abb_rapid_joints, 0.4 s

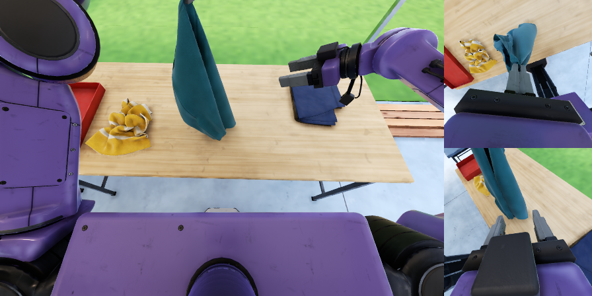R joints 114 81 78 122 -46 -53 -11, 499 -187 409, 43 70 -57, 85 -52 0, 60. L joints 129 -5 52 25 18 -142 -133, 588 78 548, 0 0 -100, -57 -82 0, 4. Torso joints 840. Base. Head 0 64. Camera 113 0 734, 44 0 -90, 0 -100 0
T_ROB_R: MoveAbsJ [114.1,80.9,77.6,121.6,-46.2,-53.4,-10.8], vmax, fine, tool0;
T_ROB_R: g_MoveTo 60.1;
T_ROB_L: MoveAbsJ [128.9,-5.3,51.6,25.1,18.0,-142.3,-132.8], vmax, fine, tool0;
T_ROB_L: g_MoveTo 3.6;
Set_torso [839.5];
Set_base [0.0,0.0,0.0];
Set_head [0.0,64.2];

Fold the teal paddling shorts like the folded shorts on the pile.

T_ROB_R: MoveAbsJ [114.1,81.0,77.6,121.7,-46.2,-53.4,-10.8], vmax, fine, tool0;
T_ROB_L: MoveAbsJ [129.9,-6.0,47.4,24.8,21.9,-141.9,-113.6], vmax, fine, tool0;
T_ROB_L: g_MoveTo 5.3;
Set_head [0.0,64.1];
